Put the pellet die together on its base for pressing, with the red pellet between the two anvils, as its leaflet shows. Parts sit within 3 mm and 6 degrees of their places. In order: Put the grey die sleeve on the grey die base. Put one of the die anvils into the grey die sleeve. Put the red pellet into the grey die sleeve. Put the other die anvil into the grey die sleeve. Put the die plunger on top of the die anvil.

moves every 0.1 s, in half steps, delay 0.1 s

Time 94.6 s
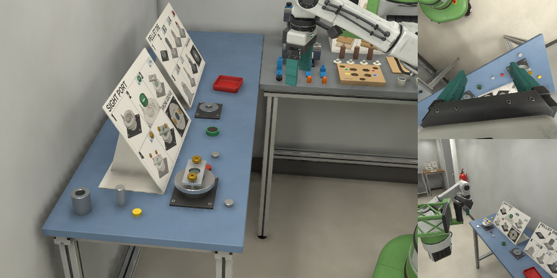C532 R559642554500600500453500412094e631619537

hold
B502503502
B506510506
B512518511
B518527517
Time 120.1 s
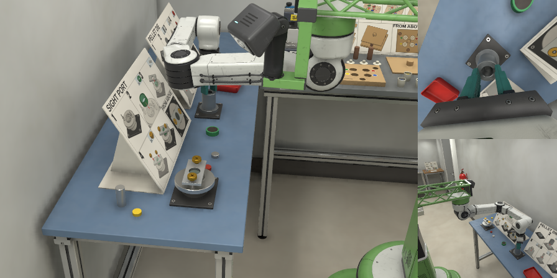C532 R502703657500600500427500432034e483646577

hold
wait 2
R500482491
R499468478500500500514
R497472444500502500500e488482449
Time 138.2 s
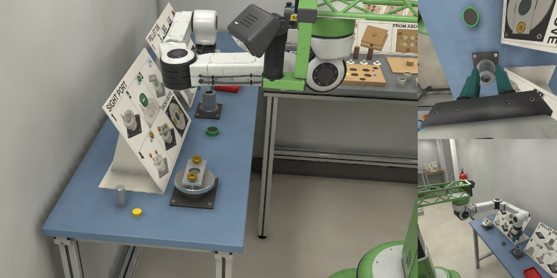C532 R498694644500600500400500500034e481642567

R470488392498504499500
R468490391
R470494392e517494389
R470494392500502500500
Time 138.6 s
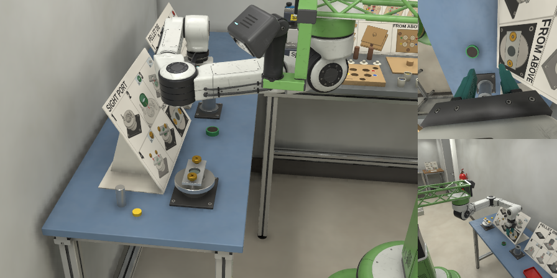C532 R492692622500600500400500502048e482641543

R470492392500504500500
R469492394
R469492394497502501500
R470492392497504501500e550524409
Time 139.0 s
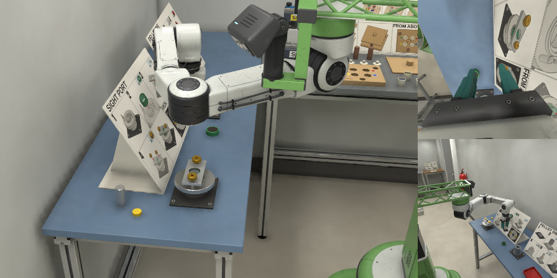C532 R486690599500600501400500504048e489641520

R468492391
R470494392500502500500e561526420
R470492392500502500500e563520423
R469494394e563508430
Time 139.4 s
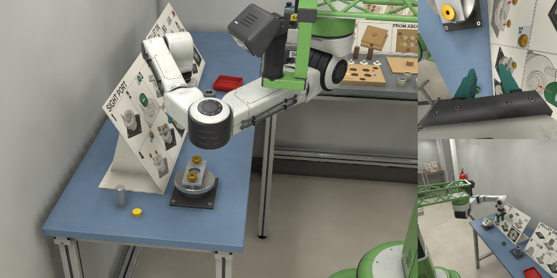C532 R479689576500600500400500506048e501646500

R467494393498502499500e563498434
R470492392498504499500e561492442
R470492392e561502448
R469492394499502502500e557510458
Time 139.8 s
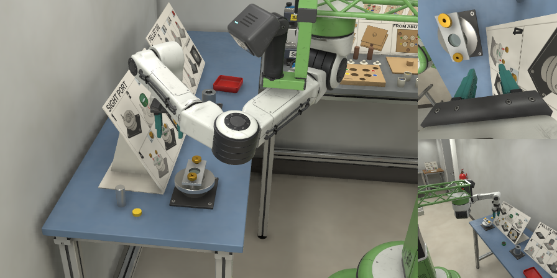C532 R473688553500600500400500509048e514646486

R467494395499502502500e551502464
R464496396e545494470
R453500400498502499500e528498482
R439508411500504500500e509506495
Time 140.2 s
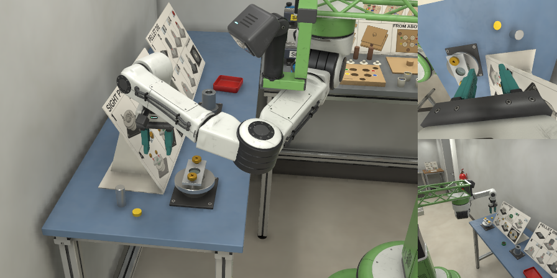C532 R466687531500600500400500510048e525647479

R423522447e478504514
R410534481499502502500e451492530
R412546510497502501500e440492541
R427552520e447498540
